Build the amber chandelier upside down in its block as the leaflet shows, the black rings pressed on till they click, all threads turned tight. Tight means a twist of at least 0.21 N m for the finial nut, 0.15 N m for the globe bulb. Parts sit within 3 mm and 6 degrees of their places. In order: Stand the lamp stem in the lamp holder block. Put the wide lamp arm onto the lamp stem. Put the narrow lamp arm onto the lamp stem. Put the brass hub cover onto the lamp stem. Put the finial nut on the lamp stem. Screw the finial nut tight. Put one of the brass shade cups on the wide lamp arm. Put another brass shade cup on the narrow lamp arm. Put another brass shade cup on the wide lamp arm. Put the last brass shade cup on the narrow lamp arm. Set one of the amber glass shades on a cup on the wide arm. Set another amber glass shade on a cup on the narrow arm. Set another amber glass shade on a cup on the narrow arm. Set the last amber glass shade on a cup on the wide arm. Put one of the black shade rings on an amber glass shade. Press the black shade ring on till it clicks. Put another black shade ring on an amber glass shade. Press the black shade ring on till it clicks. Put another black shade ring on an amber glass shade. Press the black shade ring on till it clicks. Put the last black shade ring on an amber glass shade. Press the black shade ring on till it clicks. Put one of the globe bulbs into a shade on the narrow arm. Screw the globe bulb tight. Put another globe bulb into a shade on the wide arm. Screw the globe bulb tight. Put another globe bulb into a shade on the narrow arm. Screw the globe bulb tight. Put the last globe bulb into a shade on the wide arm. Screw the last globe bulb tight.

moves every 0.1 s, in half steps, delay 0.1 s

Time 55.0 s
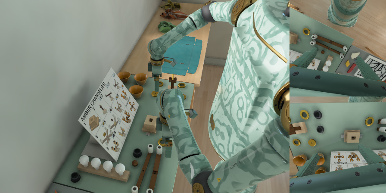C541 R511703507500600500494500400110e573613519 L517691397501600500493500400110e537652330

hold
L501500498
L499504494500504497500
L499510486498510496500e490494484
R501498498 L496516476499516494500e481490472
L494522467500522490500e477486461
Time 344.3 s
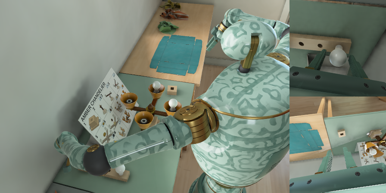C541 R586682559453588508486501401031e674646520 L423750420513596526409501542064e459661360

L500500500499498502460
L500500500499498502460
L500498500500500500460
L500498500500500500490
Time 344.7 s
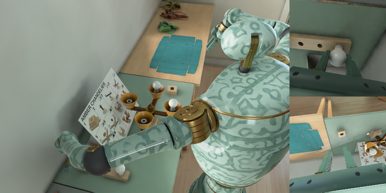C541 R586682559453588508486501401031e674646520 L423750420512596526409501541043e459661360

L500498500500500500490
L500498500500500500490
hold
hold
hold
L501500498
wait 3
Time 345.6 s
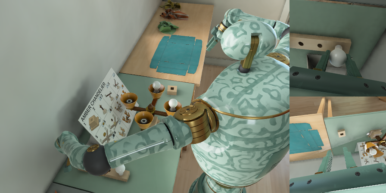C541 R586682559453588508486501401031e674646520 L422750420512596525409501541043e459661360

L500466500
L502430501
L505398504500496500500
L507378508501494498500
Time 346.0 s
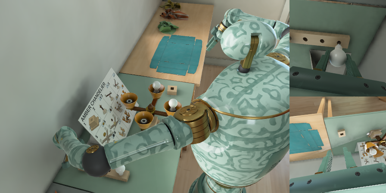C541 R586682559453588508486501401031e674646520 L423740421512596526409500541043e459658357

L507366511501492498500
L508364512501492498500
L510364510498492499500
L508364512498490499500
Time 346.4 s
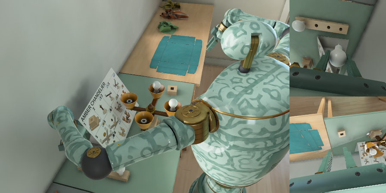C541 R586682559453588508486501401031e674646520 L424712423510596527406500535043e461651351

L510366516500488500500
L514374521501486498500
L522404530500478497500e490476518
L527434543498468499500e491478521
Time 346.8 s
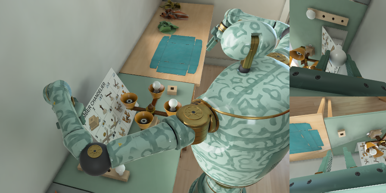C541 R586682559453588508486501401031e674646520 L426685427507596528403500526043e461646351

L541466564500450500500e490484525
L557488585500432500500e487486538
L567508598500422500500
L570522604503416500500
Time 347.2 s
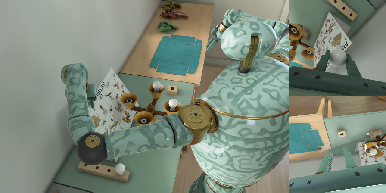C541 R586682559453588508486501401031e674646520 L435679442495596528401499485043e458642357

L572532605503414500500
L572538602503414500500
L572542602501414498500
L572542602501414498500
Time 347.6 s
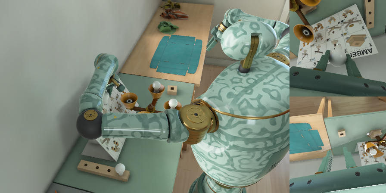C541 R586682559453588508486501401031e674646520 L451687464479596520429499430043e455639377

L571540599502416501500e530464653
L574542596502416501500e547472654
L566540587503424500500e557484639
L556540574503436500500e558502616
